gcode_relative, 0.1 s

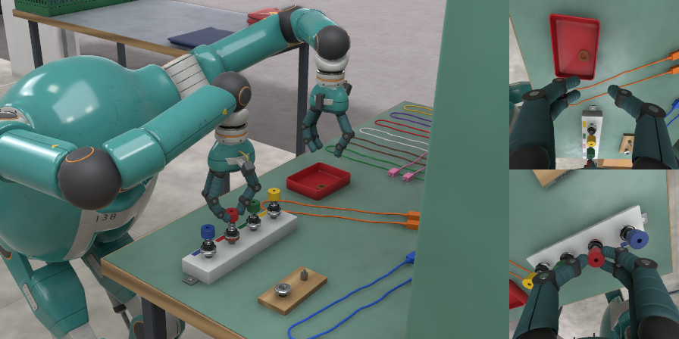R 436 33 102, 0 1 -100, -35 -94 0, 16, tips 0 -16 144, 12 18 146, -12 16 145. L 427 349 127, 0 0 -100, 100 2 0, 40, tips 0 29 145, 12 -28 146, -12 -28 146. Base. Camera 1192 -771 704, -60 68 -42, 75 66 0

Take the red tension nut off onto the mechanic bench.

T1 G91 G1 X-0.4 Y0.0 Z-0.1 A0.0 B0.2 C0.3 S0.9
T2 G91 G1 X0.0 Y0.0 Z0.0 A0.0 B0.0 C0.0 S39.9
